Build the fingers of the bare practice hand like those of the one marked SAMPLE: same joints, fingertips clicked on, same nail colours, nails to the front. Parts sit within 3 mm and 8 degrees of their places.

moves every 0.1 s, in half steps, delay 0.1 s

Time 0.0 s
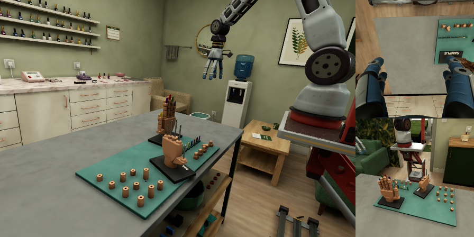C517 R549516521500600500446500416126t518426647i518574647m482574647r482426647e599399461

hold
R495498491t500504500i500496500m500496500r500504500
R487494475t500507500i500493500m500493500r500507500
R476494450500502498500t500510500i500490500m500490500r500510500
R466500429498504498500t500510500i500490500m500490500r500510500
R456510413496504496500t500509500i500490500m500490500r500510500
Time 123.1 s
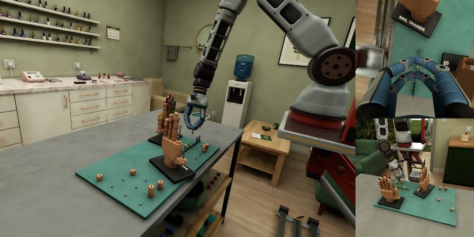C517 R520566448489594468405500532000t518493646i518506646m482507647r482492646e560420453

R480454448500460500500
R480458450500460500500
R480458450500460500500
R482458452498460500500
R483458454498460500500
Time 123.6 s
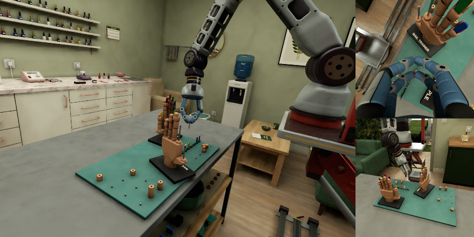C517 R515554435501594466400500497000t518493646i518506646m482507647r482492646e562414442

R481458454498460500500
R480458452500462500500
R480458450500462498500
R480456448500460500500
R476450446498460500500
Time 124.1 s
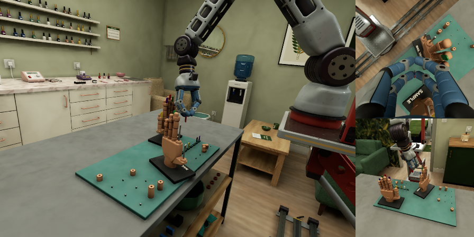C517 R511545424512594468406501467000t518493646i518506646m482507647r482492646e562412434

R475446442498462500500
R475450442500466498500
R478454446500472500500i500497499
R481466458500482500500
R487478471
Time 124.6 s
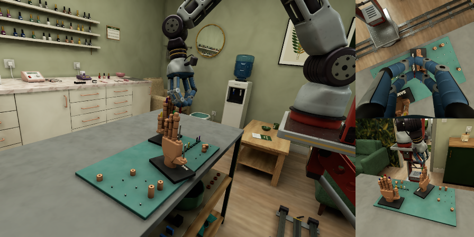C517 R505531409521594473420500440000t518493646i518506646m482507647r482492646e563410423

R492488483i500497498
R497494490498500500500
hold
R498502498
hold
hold
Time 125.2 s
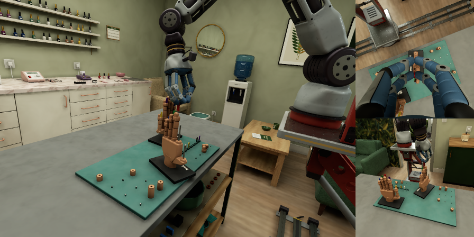C517 R504530406521594473421500439000t518494646i518507646m482507647r482492646e563410422

hold
R506504499496508504500i500496499
R508508499495514507500
R508512499495510507500
R500516498
R498516498
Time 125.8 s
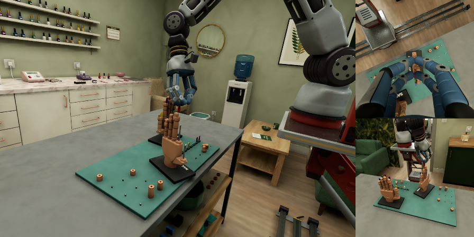C517 R505531406516594469417496444000t518493646i518506646m482507647r482492646e565409423

R498512498
hold
hold
hold
R498504500
R498510500
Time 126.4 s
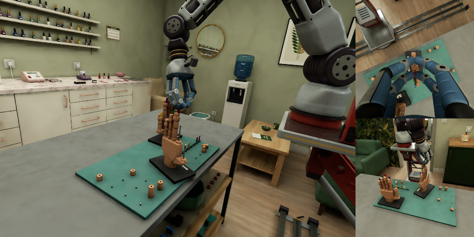C517 R505534406516594469417495444000t518493646i518506646m482507647r482492646e563410423

R498512498504500496500
R500510498505500493500
hold
R500504500502500498500
hold
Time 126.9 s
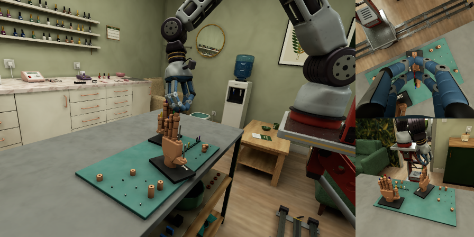C517 R505536406518594471417499444000t518493646i518506646m482507647r482492646e561412422

hold
hold
hold
Rt500501499i500498498m500497498r500503498
Rt500495500i500505500m500504500r500497500
Rt500488500i500512500m500511500r500491500
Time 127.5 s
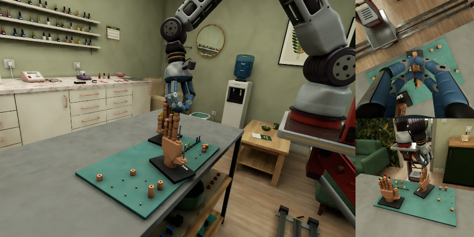C517 R505536406519594471417499444000t518493646i518507646m482507646r482491646e561412422

Rt500487501i500513501m500513500r500489501
hold
Rt500497500
hold
hold
